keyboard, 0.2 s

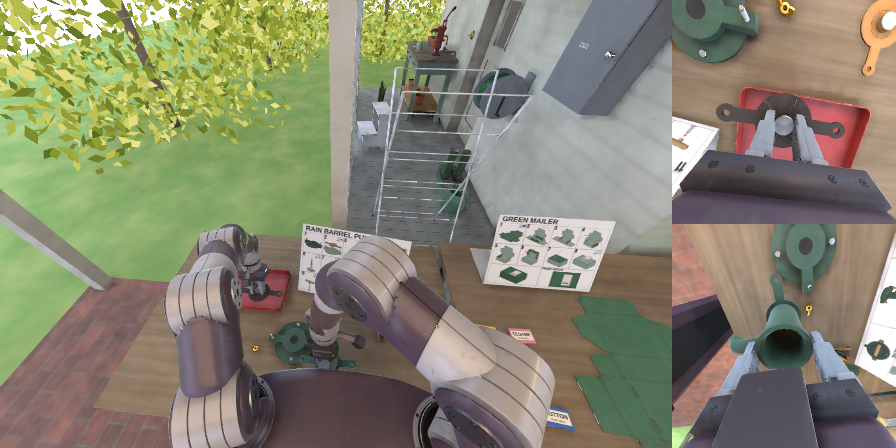R -28 746 223, 0 100 0, 10 0 100, 74. L -299 846 463, -1 98 -21, -99 1 10, 27. Base. Camera 955, 0 72 69, 100 0 0

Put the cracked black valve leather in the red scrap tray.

R> x10 L> a15 f24 w16 x26
